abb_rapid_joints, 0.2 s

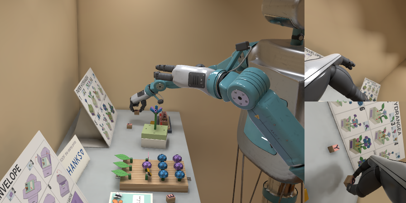R joints -5 58 11 69 39 -37 -11, 381 -731 62, -7 -46 -88, 98 -18 2, 10, tips 15 28 124, 16 64 125, 6 44 68. L joints 53 39 -15 105 99 -60 61, 496 130 498, -19 -97 -13, -98 19 1, 96, tips 15 12 123, 21 -106 124, 4 -106 125. Torso joints 378. Base. Camera 825 931 705, -29 -90 -32, -96 29 4
T_ROB_R: MoveAbsJ [-4.6,58.4,11.4,68.9,39.3,-37.1,-10.9], vmax, fine, tool0;
T_ROB_R: g_MoveTo 10.4;
T_ROB_R: Set_thumb [15.1,28.1,124.2];
T_ROB_R: Set_index [15.6,63.6,125.0];
T_ROB_R: Set_middle [6.5,43.6,68.5];
T_ROB_L: MoveAbsJ [52.5,39.2,-15.1,104.9,98.6,-60.1,60.6], vmax, fine, tool0;
T_ROB_L: g_MoveTo 96.0;
T_ROB_L: Set_thumb [15.1,11.9,123.1];
T_ROB_L: Set_index [21.2,-105.6,124.3];
T_ROB_L: Set_middle [4.1,-106.2,125.3];
Set_torso [378.0];
Set_base [0.0,0.0,0.0];

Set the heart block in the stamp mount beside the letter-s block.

T_ROB_R: MoveAbsJ [-18.6,54.6,23.5,87.1,29.8,-44.4,0.4], vmax, fine, tool0;
T_ROB_R: g_MoveTo 0.0;
T_ROB_R: Set_thumb [16.3,43.5,120.0];
T_ROB_R: Set_index [17.7,49.4,120.2];
T_ROB_R: Set_middle [6.5,43.5,66.4];
Set_base [0.0,-0.1,0.0];
